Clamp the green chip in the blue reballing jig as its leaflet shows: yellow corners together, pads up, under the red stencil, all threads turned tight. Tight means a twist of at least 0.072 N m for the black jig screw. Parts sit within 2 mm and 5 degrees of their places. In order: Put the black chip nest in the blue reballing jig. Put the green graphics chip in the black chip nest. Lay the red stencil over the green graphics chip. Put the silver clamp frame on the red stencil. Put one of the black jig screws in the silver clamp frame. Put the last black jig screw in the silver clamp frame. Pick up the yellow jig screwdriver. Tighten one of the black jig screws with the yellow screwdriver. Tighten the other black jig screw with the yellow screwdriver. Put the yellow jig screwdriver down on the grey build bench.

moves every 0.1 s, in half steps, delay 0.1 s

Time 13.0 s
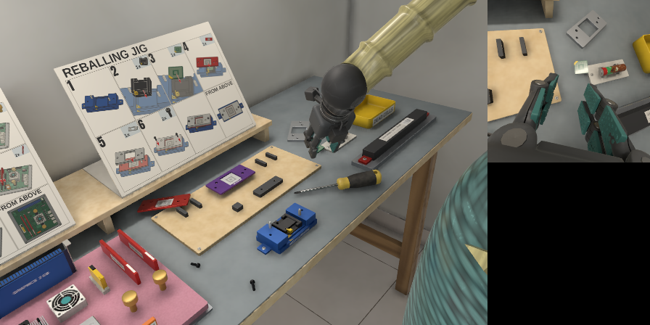C532 R537624468490583555596493528043e642510448

R523512555501468497500
R520518548502472499500
R511512530500482500500
R505504511500492500500
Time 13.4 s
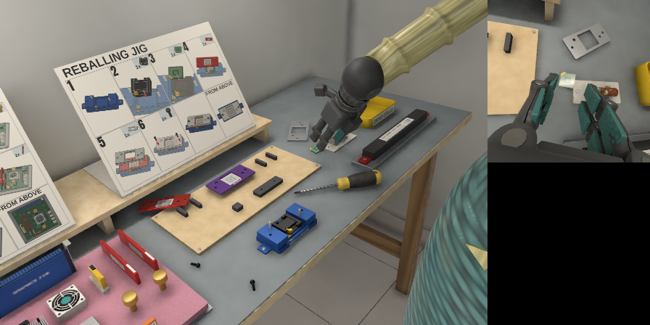C532 R542627480478583551585491551043e659519448

hold
hold
R481498517504500498497
R462500534506498498496
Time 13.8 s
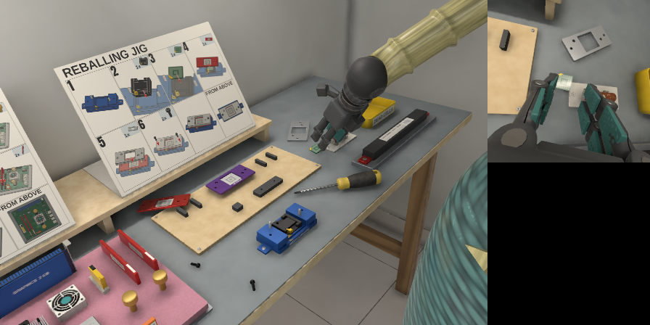C532 R543628482476583550584491554043e661520448

R458508535506498499500
R468514527506498499500
R485524515
R495532504
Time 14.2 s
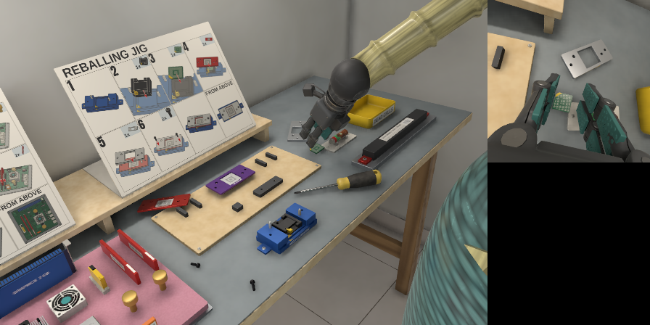C532 R535629489477581553583488555039e651519451

R500524500
R500510500
hold
hold
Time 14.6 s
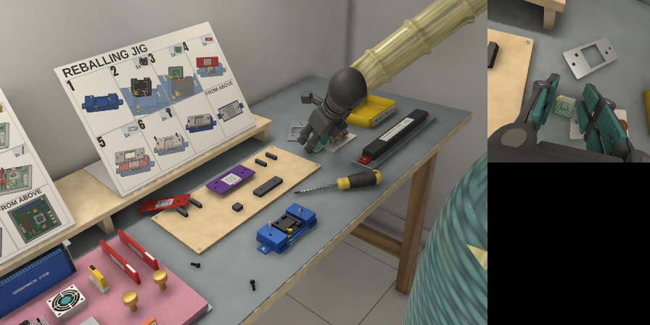C532 R535634489476581554583488555039e649521454

R500506500500500500496
hold
R500506500500500500483
hold
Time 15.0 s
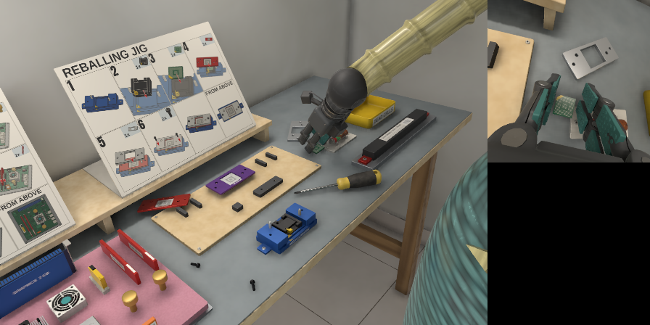C532 R535633489476581554583487555036e649521454

hold
hold
hold
R497506499499500503504
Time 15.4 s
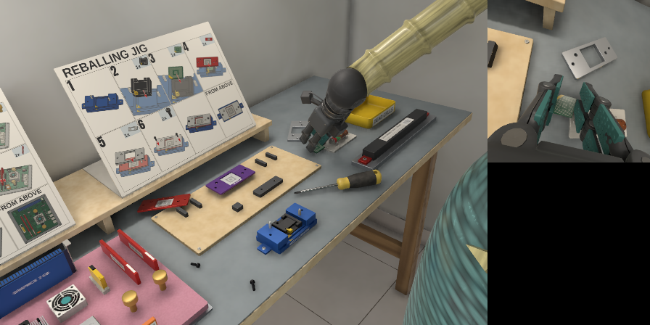C532 R535633489477581555582486555030e648521454

hold
hold
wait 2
R497488499498496501500
R495472493498492501500
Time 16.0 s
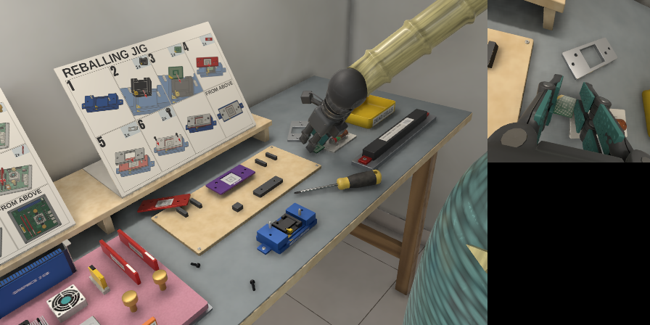C532 R535633489477580555583487555030e648521454

R491462473499480503500
R484464452497468503500
R482474442496464502500
R479482441496462502500
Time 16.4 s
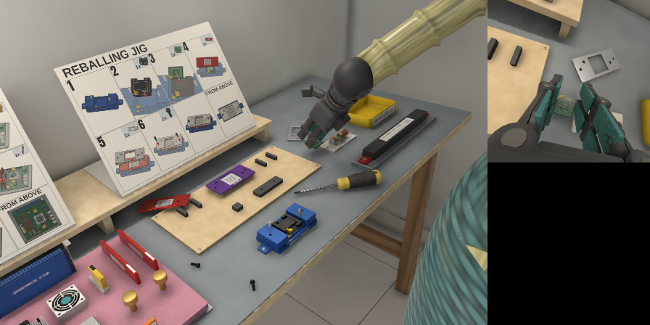C532 R533627484468581549574489567030e654518450

R478486438496462502500
R478488438496462502500
R478490438496462502500e515500494
R478492438494462502500
